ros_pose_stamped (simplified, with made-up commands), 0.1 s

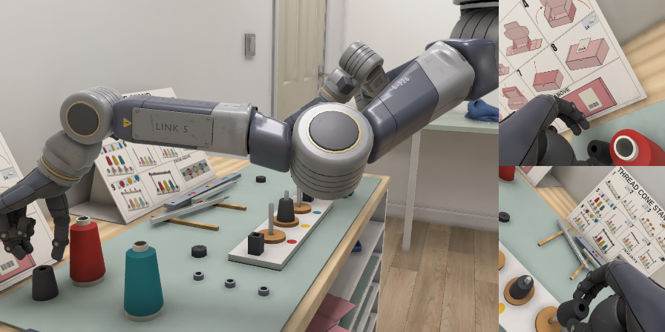R 426 25 133, 1 0 -100, 97 23 1, 23, tips 15 26 124, 23 65 125, 6 65 125, -10 43 56, -22 42 51. L 662 509 79, 1 0 -100, -97 -23 -1, 38, tips 15 -20 125, 24 -73 126, 7 -73 126, -10 -40 66, -21 -39 59. Base. Camera 117 961 372, 40 -88 -25, -91 -42 0
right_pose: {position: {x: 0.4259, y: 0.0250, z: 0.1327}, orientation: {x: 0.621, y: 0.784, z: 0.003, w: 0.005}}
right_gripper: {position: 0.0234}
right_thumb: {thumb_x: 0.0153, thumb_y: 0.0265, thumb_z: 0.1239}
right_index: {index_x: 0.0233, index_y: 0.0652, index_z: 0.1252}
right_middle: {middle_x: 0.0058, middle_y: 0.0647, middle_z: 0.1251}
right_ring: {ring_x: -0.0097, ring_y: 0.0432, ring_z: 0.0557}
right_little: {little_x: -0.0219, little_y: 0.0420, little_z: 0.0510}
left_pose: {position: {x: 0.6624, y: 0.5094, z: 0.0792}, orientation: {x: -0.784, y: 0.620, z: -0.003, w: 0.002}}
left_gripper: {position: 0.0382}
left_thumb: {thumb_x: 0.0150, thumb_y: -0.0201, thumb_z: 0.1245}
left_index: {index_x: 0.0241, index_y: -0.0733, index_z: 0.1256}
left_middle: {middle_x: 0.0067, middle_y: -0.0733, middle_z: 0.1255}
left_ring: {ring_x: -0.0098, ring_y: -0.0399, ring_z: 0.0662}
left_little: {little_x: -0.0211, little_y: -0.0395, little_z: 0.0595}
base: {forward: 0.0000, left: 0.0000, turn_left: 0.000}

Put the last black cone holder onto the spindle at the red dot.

right_pose: {position: {x: 0.4261, y: 0.0250, z: 0.1328}, orientation: {x: 0.621, y: 0.784, z: 0.002, w: 0.005}}
right_gripper: {position: 0.0088}
right_thumb: {thumb_x: 0.0155, thumb_y: 0.0375, thumb_z: 0.1219}
right_index: {index_x: 0.0226, index_y: 0.0592, index_z: 0.1245}
right_middle: {middle_x: 0.0065, middle_y: 0.0601, middle_z: 0.1235}
right_ring: {ring_x: -0.0099, ring_y: 0.0427, ring_z: 0.0557}
right_little: {little_x: -0.0213, little_y: 0.0411, little_z: 0.0518}
left_pose: {position: {x: 0.6625, y: 0.5093, z: 0.0793}, orientation: {x: -0.784, y: 0.620, z: -0.002, w: 0.002}}
left_gripper: {position: 0.0384}
left_thumb: {thumb_x: 0.0151, thumb_y: -0.0198, thumb_z: 0.1245}
left_ring: {ring_x: -0.0099, ring_y: -0.0399, ring_z: 0.0663}
left_little: {little_x: -0.0217, little_y: -0.0394, little_z: 0.0588}
